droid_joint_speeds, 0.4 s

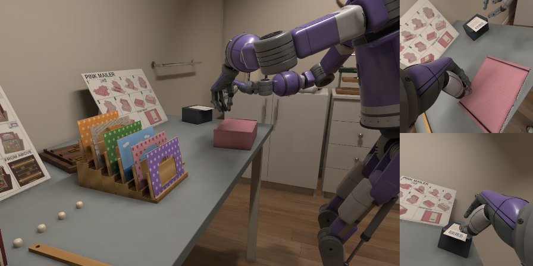R joints 42 43 -47 95 -46 -34 116, 612 -204 948, 74 23 -63, 67 -24 71, 10, tips 16 28 124, 16 63 125, 6 43 74, -10 40 66. L joints 81 39 -74 103 56 -72 40, 488 80 941, -21 4 -98, -89 40 21, 5, tips 15 -38 124, 21 -57 125, 4 -58 125, -13 -58 122. Torso joints 489. Base. Camera 169 1139 1146, 36 -89 -27, -93 -38 0

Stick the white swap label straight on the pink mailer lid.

[-0.12, -0.20, 0.07, -0.32, -0.87, 0.08, 0.60, 0.87, -0.002, -0.006, 0.003, -0.002, 0.013, 0.004, 0.000, 0.000, 0.000, 0.000, 0.000, 0.000, 0.00, 0.00, 0.00, 0.00, 0.00, 0.00, 0.00, 0.94, 0.000, 0.000, 0.000, 0.000, 0.000, 0.000, 0.000, 0.000, 0.000, 0.000, 0.000, 0.000, 0.000, 0.000, 0.000, 0.000]
